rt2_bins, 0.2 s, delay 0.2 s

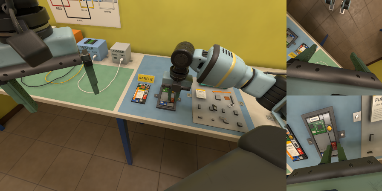R 504 -325 33, 0 0 -100, -62 -79 0, 19. L 431 33 263, 0 0 -100, 0 100 0, 110. Base. Camera 191 -34 454, 64 -30 -71, -42 -91 0

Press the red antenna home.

0 128 128 128 128 128 126 239 128 128 128 128 128 128 0 128 128 128
